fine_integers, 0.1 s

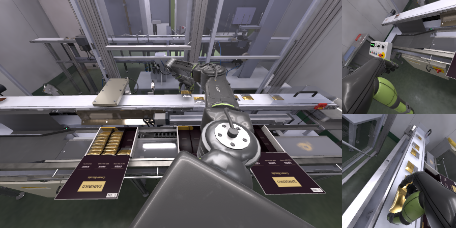R 362 -699 168, 2 -6 -100, -82 -57 2, 45, tips 15 6 124, 15 87 125, 6 44 68, -10 41 61, -21 40 55. L 449 253 360, 0 0 -100, -100 0 0, 96, tips 15 12 123, 21 -106 124, 4 -106 125, -13 -107 122, -28 -104 102. Base. Head -56 45. Camera 67 -69 627, 40 -59 -71, -83 -56 0
36238,-69900,16809,27453,-14407,686,4483,1523,559,12445,1536,8723,12513,640,4362,6825,-966,4104,6120,-2128,4003,5535,44884,25270,36017,22199,-22211,-7,9600,1508,1201,12308,2107,-10566,12423,401,-10619,12530,-1251,-10691,12154,-2810,-10438,10221,0,0,0,-9761,7854

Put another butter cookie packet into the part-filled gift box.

36334,-69918,16737,27485,-14445,604,3020,1532,937,12463,1549,8380,12523,638,4362,6814,-976,4073,6131,-2073,4000,5574,44992,25241,35982,22192,-22205,-12,9600,1508,1201,12308,2107,-10565,12424,401,-10618,12530,-1251,-10691,12154,-2810,-10437,10222,7,2,0,-9731,7853
